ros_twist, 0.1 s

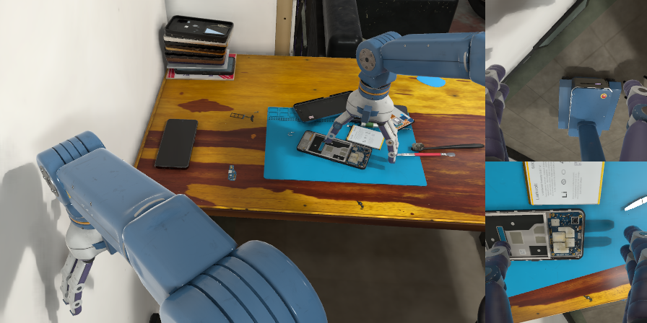R 650 -367 799, 0 0 -100, -89 -46 0, 126, tips 0 -73 147, 12 71 148, -12 71 148. L 659 225 885, 0 0 -100, 0 -100 0, 126, tips 0 75 145, 12 -74 147, -12 -74 147. Camera 220 331 1533, 54 -45 -71, -65 -76 -1

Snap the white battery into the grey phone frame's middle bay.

right_twist: {linear: {x: 0.000, y: 0.000, z: 0.000}, angular: {x: 0.00, y: 0.00, z: 0.00}}
right_gripper: {position: 0.126}
right_thumb: {thumb_x: 0.000, thumb_y: 0.000, thumb_z: 0.000}
right_index: {index_x: 0.000, index_y: 0.000, index_z: 0.000}
right_middle: {middle_x: 0.000, middle_y: 0.000, middle_z: 0.000}
left_twist: {linear: {x: 0.000, y: 0.000, z: 0.000}, angular: {x: 0.00, y: 0.00, z: 0.00}}
left_gripper: {position: 0.126}
left_thumb: {thumb_x: 0.000, thumb_y: 0.000, thumb_z: 0.000}
left_index: {index_x: 0.000, index_y: 0.000, index_z: 0.000}
left_middle: {middle_x: 0.000, middle_y: 0.000, middle_z: 0.000}
